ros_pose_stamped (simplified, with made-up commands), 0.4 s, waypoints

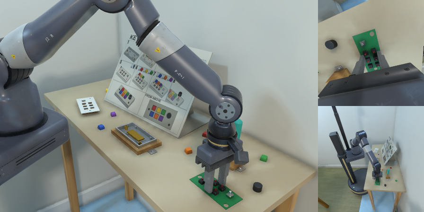R 193 -542 818, 0 1 -100, -88 47 0, 37. Camera -389 -670 1308, 81 40 -43, 45 -89 1
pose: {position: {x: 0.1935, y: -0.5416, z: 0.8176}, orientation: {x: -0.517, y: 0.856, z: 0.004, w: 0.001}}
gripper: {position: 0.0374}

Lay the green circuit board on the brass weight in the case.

pose: {position: {x: 0.2032, y: -0.5160, z: 0.8578}, orientation: {x: -0.517, y: 0.856, z: 0.003, w: 0.002}}
gripper: {position: 0.0316}
